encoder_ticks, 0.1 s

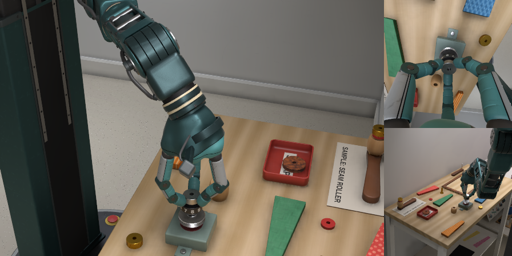R joints 39 23 76 24 -67 143, 486 -277 87, 0 1 -100, -100 8 0, 20, tips 0 -17 151, 17 10 152, -15 9 152. Torso joints 835. Base. Camera 853 -910 707, -42 72 -56, 86 51 0
2494,2314,2914,2317,1288,3670,20,0,-17,151,17,10,152,-15,9,152,835,0,0,2048

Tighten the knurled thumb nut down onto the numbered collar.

2495,2312,2919,2311,1286,3672,17,0,-18,151,18,10,153,-16,9,152,835,0,0,2048
